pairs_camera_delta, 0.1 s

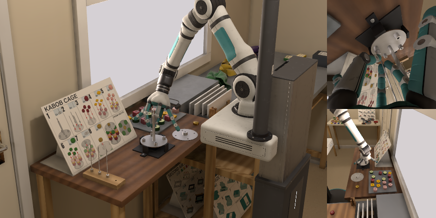R -50 70 2221, -29 95 -12, -40 -23 -89, 13, tips 0 -14 147, 111 -36 131, 9 12 147, -8 12 147, -111 -36 131. Base. Camera 1918, 0 -91 -41

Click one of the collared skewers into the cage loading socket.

position x=+0 y=+1 z=+1 rotation rx=-1.0 ry=+0.9 rz=+0.4 grip=+1 thumb thumb_x=+0 thumb_y=+1 thumb_z=+0 index index_x=+1 index_y=-1 index_z=-2 middle middle_x=+0 middle_y=+0 middle_z=+0 ring ring_x=+0 ring_y=+0 ring_z=+0 little little_x=-2 little_y=-1 little_z=-2
